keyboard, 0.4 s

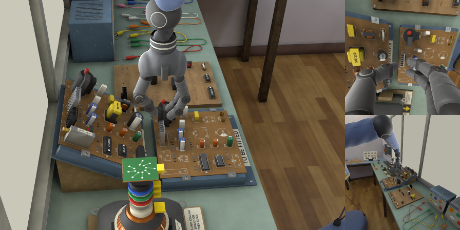R -8 691 860, 0 100 0, 99 0 12, 19, tips 0 -21 176, 15 21 178, -15 20 178. Base. Camera 1591, 2 64 77, 100 -3 0

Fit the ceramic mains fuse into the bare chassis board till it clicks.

> r27 s1 x1
